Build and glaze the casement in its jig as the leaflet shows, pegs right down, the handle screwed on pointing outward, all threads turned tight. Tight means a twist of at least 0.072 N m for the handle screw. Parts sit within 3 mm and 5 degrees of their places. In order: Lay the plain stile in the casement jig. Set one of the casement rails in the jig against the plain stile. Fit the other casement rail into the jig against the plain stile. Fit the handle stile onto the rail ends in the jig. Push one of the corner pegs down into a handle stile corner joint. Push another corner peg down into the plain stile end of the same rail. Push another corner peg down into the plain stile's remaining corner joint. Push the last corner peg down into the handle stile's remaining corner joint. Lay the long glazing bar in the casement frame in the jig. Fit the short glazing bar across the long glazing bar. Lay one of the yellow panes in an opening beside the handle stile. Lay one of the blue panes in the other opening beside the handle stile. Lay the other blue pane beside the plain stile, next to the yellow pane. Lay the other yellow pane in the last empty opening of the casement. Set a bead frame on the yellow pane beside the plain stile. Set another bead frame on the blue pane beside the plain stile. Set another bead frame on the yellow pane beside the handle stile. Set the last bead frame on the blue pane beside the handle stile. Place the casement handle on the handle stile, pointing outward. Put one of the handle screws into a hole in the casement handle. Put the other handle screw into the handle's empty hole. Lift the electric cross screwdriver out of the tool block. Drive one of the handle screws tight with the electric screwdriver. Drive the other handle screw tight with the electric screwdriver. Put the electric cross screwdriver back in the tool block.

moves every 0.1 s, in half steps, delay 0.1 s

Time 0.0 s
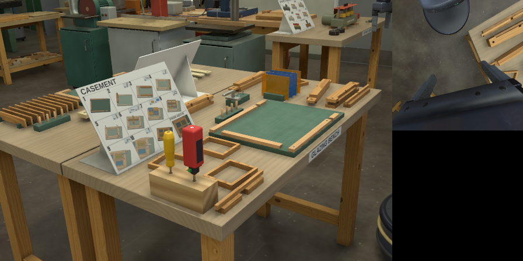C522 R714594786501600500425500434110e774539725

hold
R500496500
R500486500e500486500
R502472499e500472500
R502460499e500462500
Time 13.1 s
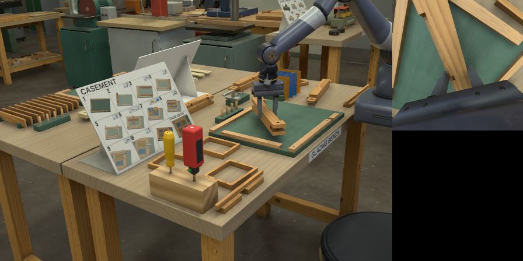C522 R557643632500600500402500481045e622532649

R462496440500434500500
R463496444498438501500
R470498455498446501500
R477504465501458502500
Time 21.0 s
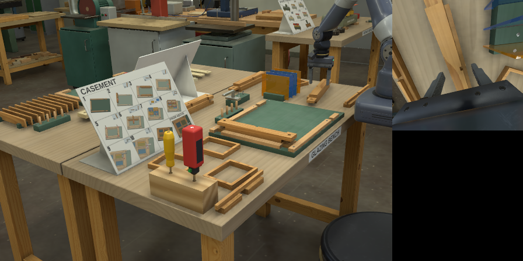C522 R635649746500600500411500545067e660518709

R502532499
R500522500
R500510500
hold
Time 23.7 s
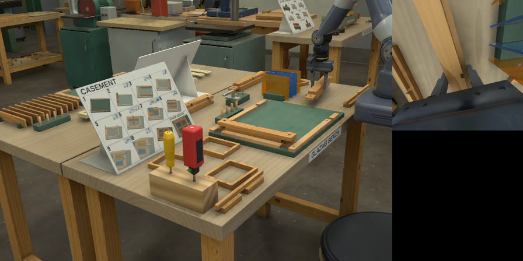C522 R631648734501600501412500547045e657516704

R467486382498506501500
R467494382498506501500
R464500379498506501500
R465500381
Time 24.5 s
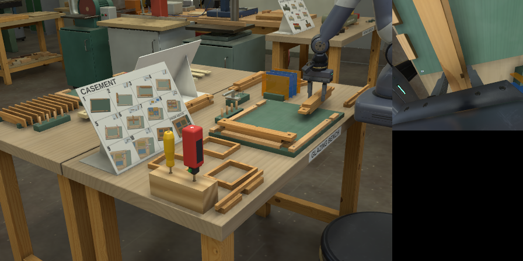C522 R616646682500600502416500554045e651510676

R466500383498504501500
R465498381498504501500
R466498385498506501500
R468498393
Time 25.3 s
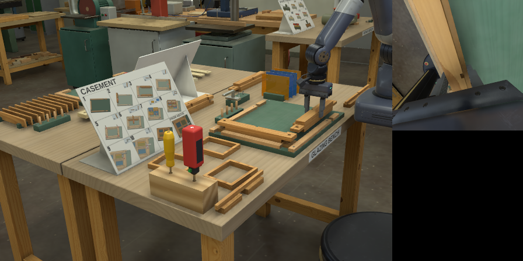C522 R602646638500600502420499560045e644514652

R495498485
hold
hold
hold
hold
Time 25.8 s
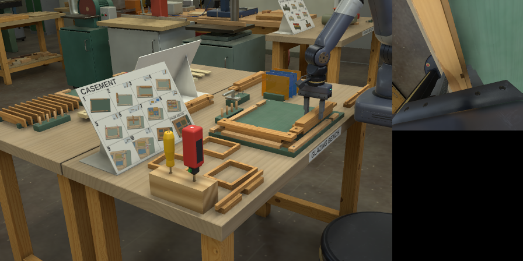C522 R601647635500600501420500560045e643515650

hold
R501496504
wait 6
R501510502
R499522502498502499500
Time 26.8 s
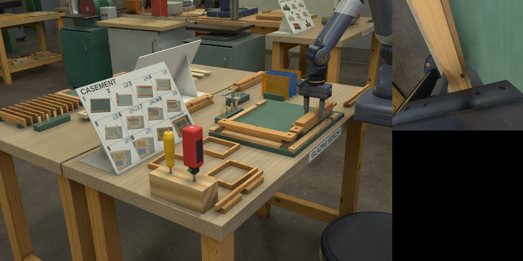C522 R601647636500600501420500560045e643515650

R501524502
R504518499
R502510493
R497502490
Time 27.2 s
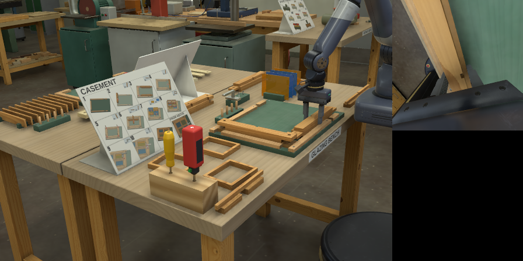C522 R601652636501600500420500561045e639518649

R495502489
R497502490
R500502494
hold
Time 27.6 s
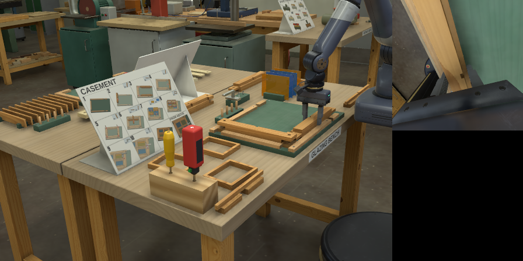C522 R600652634501600501420500560045e638518648

hold
R492502488
R485502477
R482502474
R482502476
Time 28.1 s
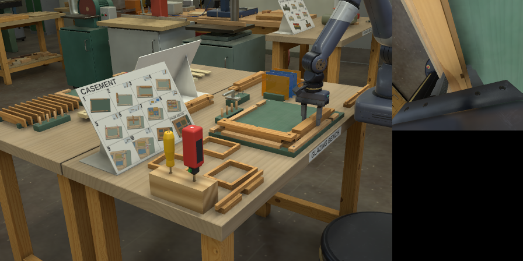C522 R598652631501600501420500560045e637519646

R483502478
R487502483
R492502488
R493500490
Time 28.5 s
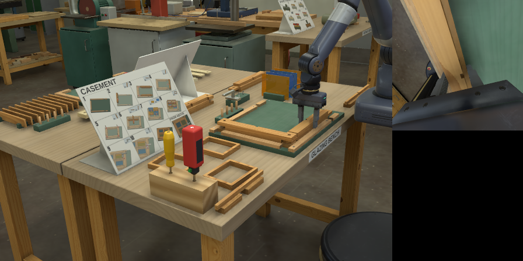C522 R594652627501600501420500561045e636521644

hold
hold
R500502500498500501510
R501500502500502500509
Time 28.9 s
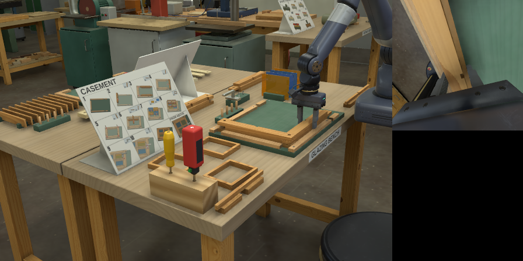C522 R594652626501600501420500561045e636522643

hold
hold
hold
hold
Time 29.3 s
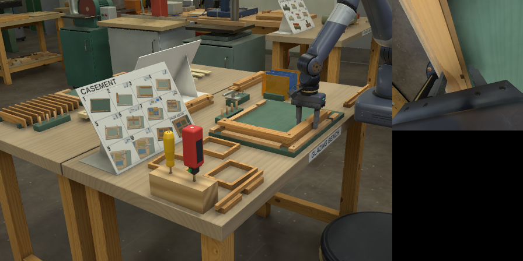C522 R594652626501600501421500561054e635522643

hold
R501476502
R501454504500500500520
R499446517
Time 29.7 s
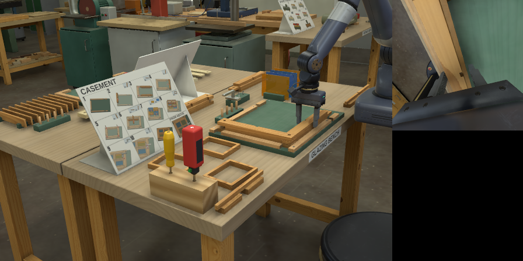C522 R593648626501600501421500561054e637521644

R496446537501500502500
R491438561
R486428579501500502500
R485428590503500503500
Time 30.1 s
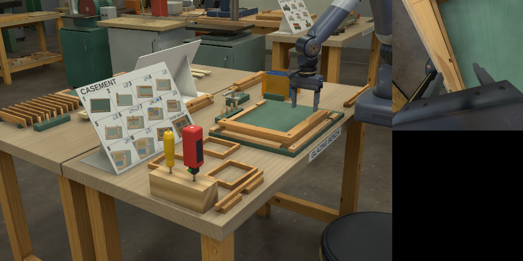C522 R592635636500600501421499561074e645514651

R485432598
R484448607503498503500
R479468614504500505500
R479486619506500505500
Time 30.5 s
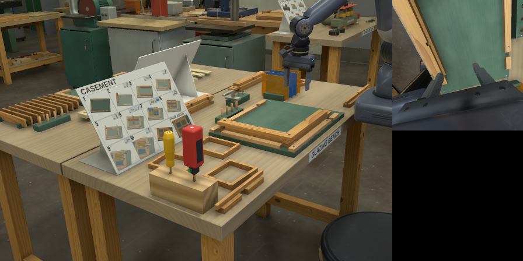C522 R588623658497600502421496561074e653508662

R478496623
R480500623503500503500
R480500623504500505500
R479500621506500505500
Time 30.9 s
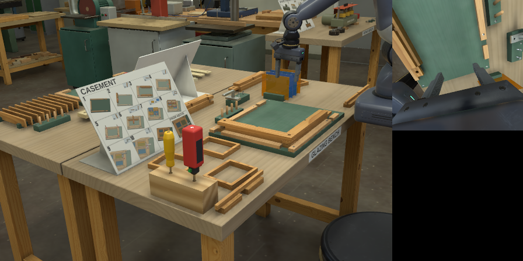C522 R583621684495600504421493561074e652509670

R478500623506500505500
R478502623504500505500
R478502623504500505500
R479500621506500505500
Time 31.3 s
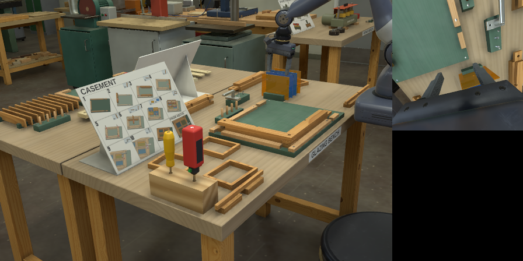C522 R579622710492599506421489561074e648512680

R478500623506500505500
R479500619504500505500
R480500623504500505500
R480500623504500505500
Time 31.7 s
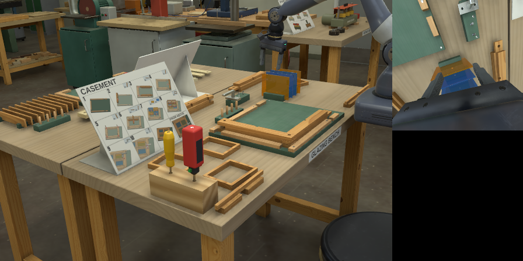C522 R574622737488599509422485560074e643518692

R479502619504500505500
R478506617506500505500
R481512618506500505500
R481532614504500505500
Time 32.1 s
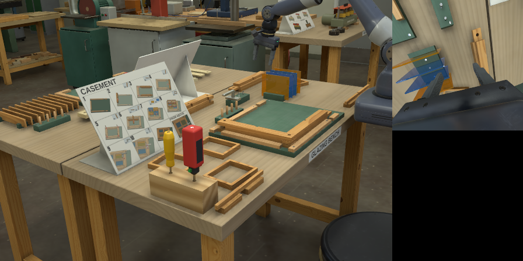C522 R569623763485598511422482560074e638528706

R483550605504500505500
R484564594
R486564581503500503500
R490558564503500503500
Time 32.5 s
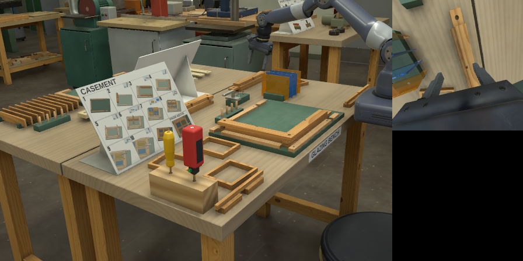C522 R566635786483598513422479559074e633545720

R490546551503500503500
R494532535
R496520522502500501500
R499508511
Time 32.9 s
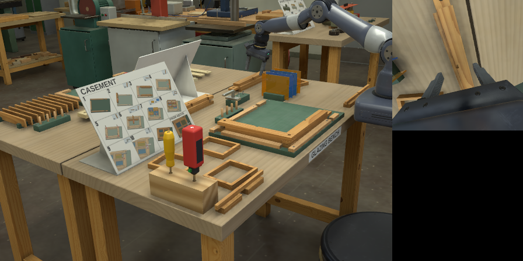C522 R564644796482597514423477559074e630560728

hold
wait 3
R501498498
hold
R501496498
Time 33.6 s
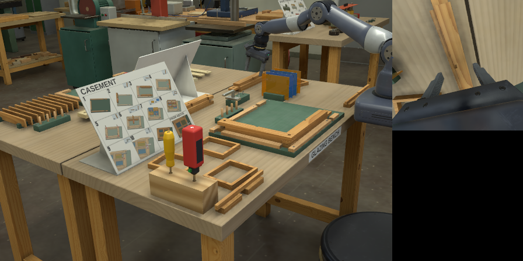C522 R564645797481597515423476559074e630562729

hold
R501498498
hold
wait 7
R498518501
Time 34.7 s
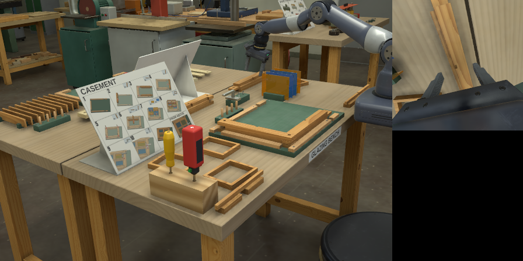C522 R564644797481597514423476559074e630562729

R492538502
R489548505
R492546507
R493536504
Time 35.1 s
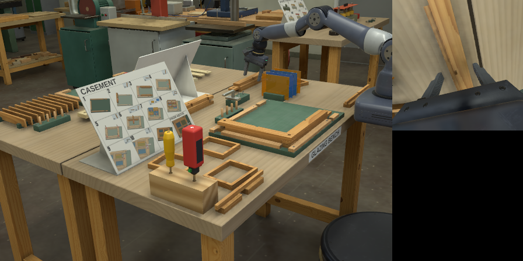C522 R562653798482597514423477559074e628568730

R497522503501498502500
R498508501
R502502499
hold
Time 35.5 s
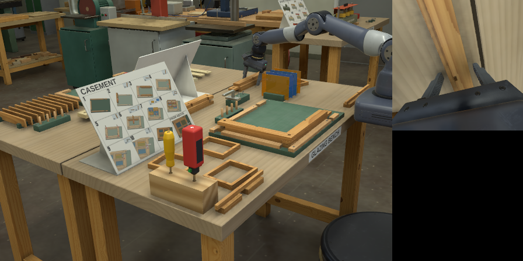C522 R561657798481597514422476558074e627573731

R502498499500502500460
R502498499500500500460
R502498499500500500460
R502498499500500500460
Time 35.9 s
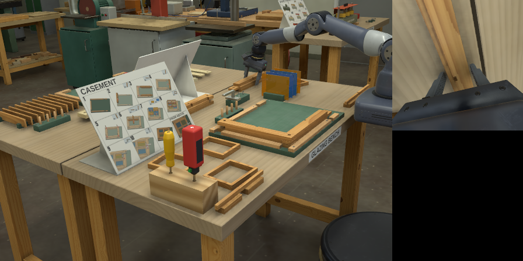C522 R561657798481597514422476558056e627574731

R502498499500500500460
R502500499500500500490
R502502499500500500490
R502502499500500500490
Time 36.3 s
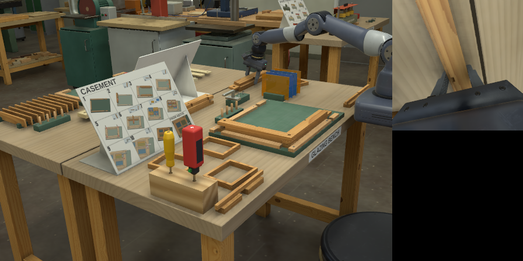C522 R561657798481597514422476559045e627574731

R502502499501500502490
hold
hold
hold
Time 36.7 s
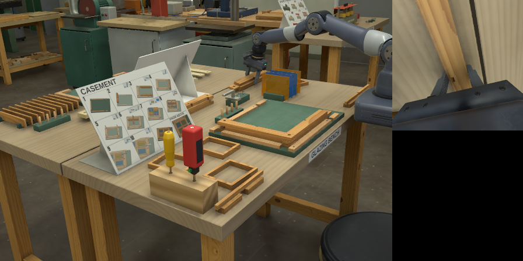C522 R561657798481597514423476558045e627573731

R502502499500500500500
hold
hold
R502478493
R500450485500500500500
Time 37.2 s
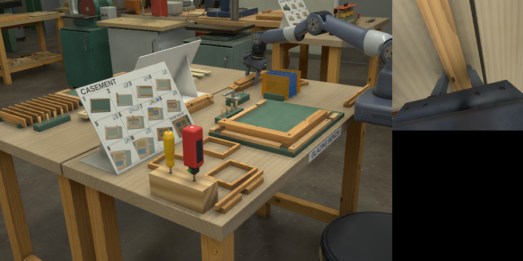C522 R561657798481597514422477559045e627573731

R497412470500500500500
R499392454498500499500
R499380448497500497500
R499382446
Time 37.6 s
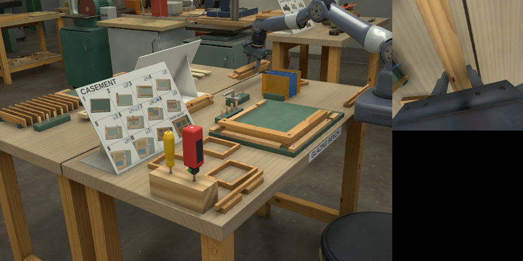C522 R560638791482597513422477559045e628559726

R496388438499500496500
R497404428497500497500
R494430408497500497500
R494458389496500495500
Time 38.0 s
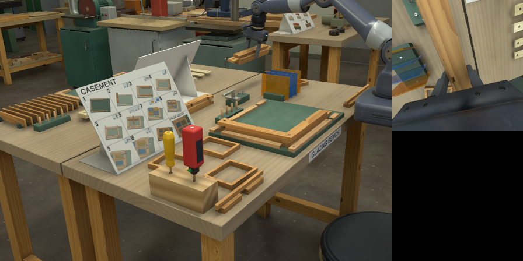C522 R559616777484598512422480559045e631543717

R493480377494500495500
R492492375494500495500
R491496371494500493500
R493496371494500493500
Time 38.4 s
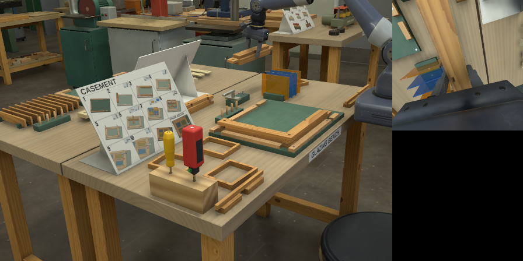C522 R557613750488599509421485560045e633531703

R493496371494500495500
R494496373496500495500
R493498371496498493500
R493498371494498493500
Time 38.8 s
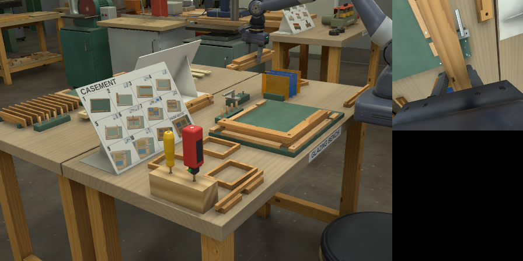C522 R554612722493600506421490560045e633524690

R494504374494500495500
R494516379494500495500
R494544395494500495500
R496572409
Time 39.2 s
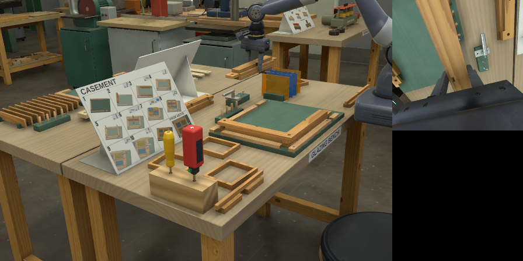C522 R552616695497600503420496560045e631522679

R497588428497500497500
R498594438497500497500
R499582452498500499500
R499562463
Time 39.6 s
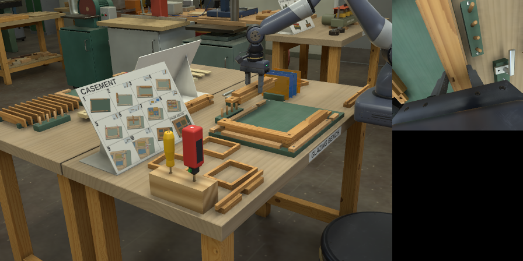C522 R551636679500600501420499560045e623529673

R500544473
R501526483498500501500
R502512493
R502500499500500500500
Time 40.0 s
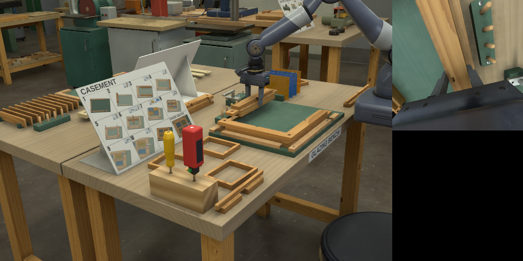C522 R551645674500600500420500561045e619534670

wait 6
R504496501
hold
R502496501
hold
hold
hold
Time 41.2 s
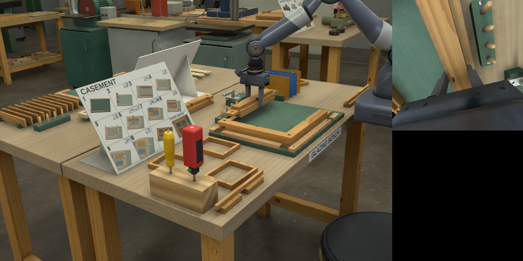C522 R551645674500600500420500560045e618534670

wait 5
R512508492
R521520486
R519526486
R512524492
R507522496
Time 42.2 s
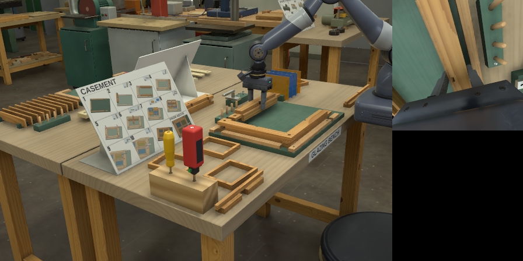C522 R553649672500600500420500560045e618534669

R504518499500500500510
hold
R502500501
hold
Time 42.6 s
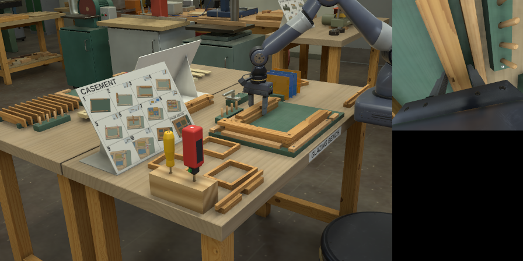C522 R554653671500600500420500560053e616536669

hold
hold
R502492499
R502486499500500500460
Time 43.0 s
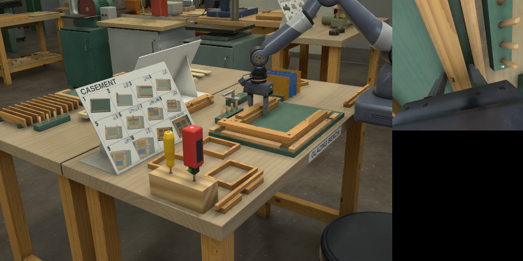C522 R554653671500600500420500560055e616536669

R502488501500500500460
R502494501500500500460
R502498501500500500490
R502498501500500500490
R502498501500500500490
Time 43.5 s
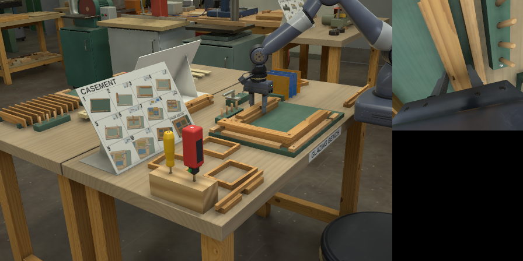C522 R554652672500600500420500560045e617535669

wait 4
R495498506
R488498510
R487498512
R488500510
R488500503
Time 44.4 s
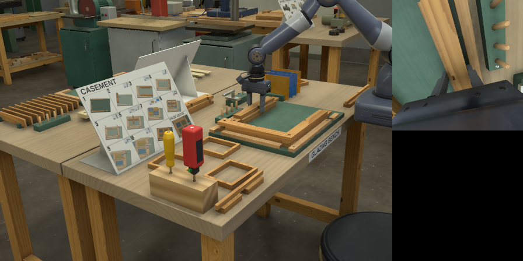C522 R552652673500600500420500560045e616537670

R489500499
R491500492
R493500490
R494500493
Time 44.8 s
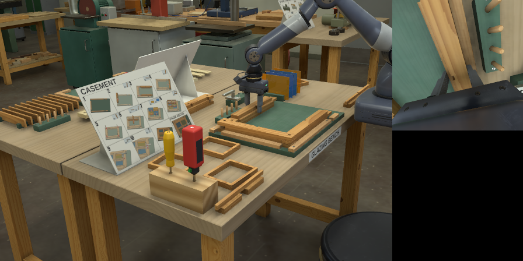C522 R550652673501600500420500560045e615539670

hold
hold
R493500490
R485500477
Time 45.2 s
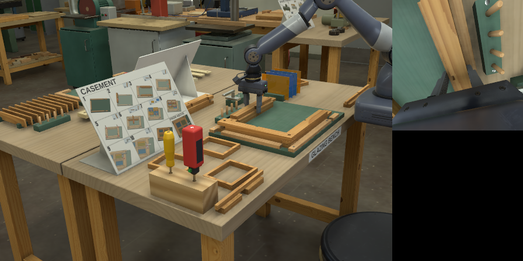C522 R549652672501600500420501560045e614539669

R481500472
R484500473
R485500477
R491500484
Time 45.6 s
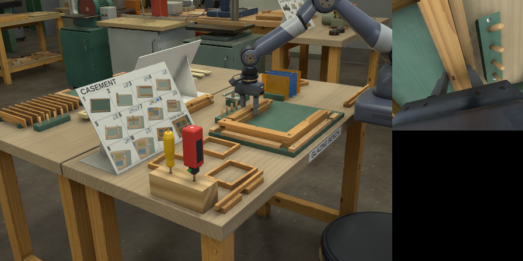C522 R544652666501600500420500560045e612541666

R494498487
R495498489
hold
R499498496
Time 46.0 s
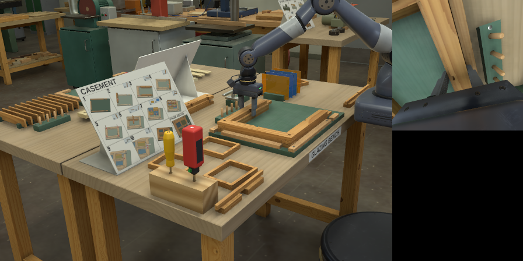C522 R543652664501600500420501561045e612543665

hold
hold
R502498499500500500510
R502498501500500500509
hold
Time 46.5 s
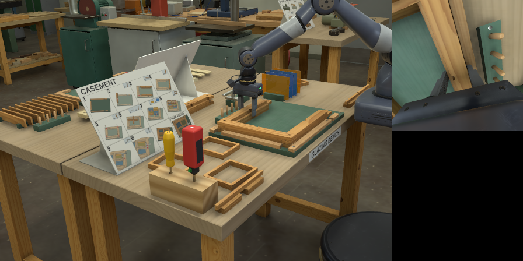C522 R543652664501600500420501561051e611543665

hold
R504496501
hold
hold
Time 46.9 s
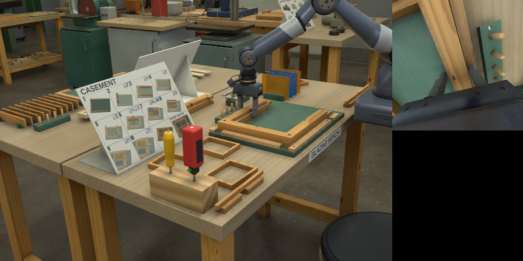C522 R543652664501600500420501561054e612543665

hold
R502476501
R502454501
R502442501
R502446499
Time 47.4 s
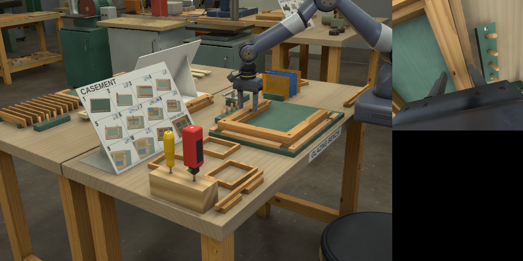C522 R543646664501600500420501561054e613540665

R502456499
R502470501
R502484501
hold
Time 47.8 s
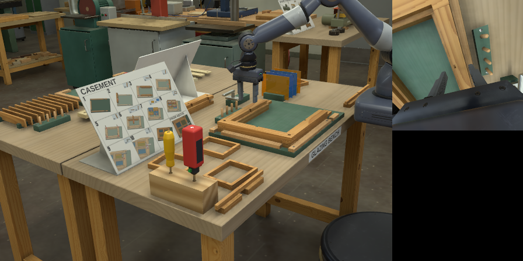C522 R543637664501600500420500561054e616536665

hold
hold
B500503500
B500510500
B500521501
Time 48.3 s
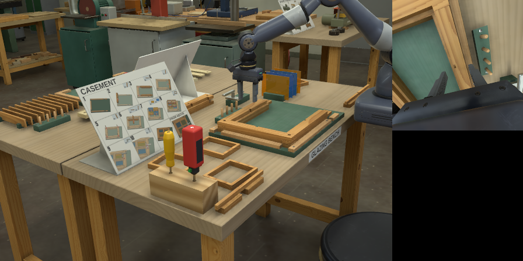C522 R543637664501600500420501561054e616536665

B500532501
B500542501
B499550501
B499557501
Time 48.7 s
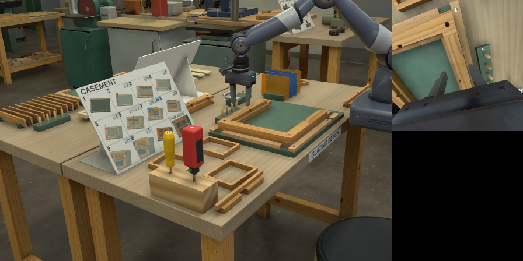C522 R533637651501600500420501560054e608536654

B499562501
B500565502
B500565502
B499566502
